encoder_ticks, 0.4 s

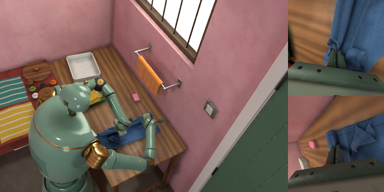R joints 68 35 -67 88 -130 54 51, 638 -93 27, 44 53 -72, -17 -74 -65, 5. L joints 107 -13 -114 88 -121 106 52, 411 -41 36, 9 37 -93, -22 -90 -38, 5. Torso joints 221. Base. Camera -279 -791 1672, 49 41 -77, 74 -67 12
2824,2444,1289,3048,574,2668,2627,5,3267,1904,752,3049,671,3257,2639,5,221,0,0,2048

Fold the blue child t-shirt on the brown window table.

2824,2440,1288,3046,571,2667,2630,6,3267,1904,752,3047,671,3257,2638,1,221,0,0,2048
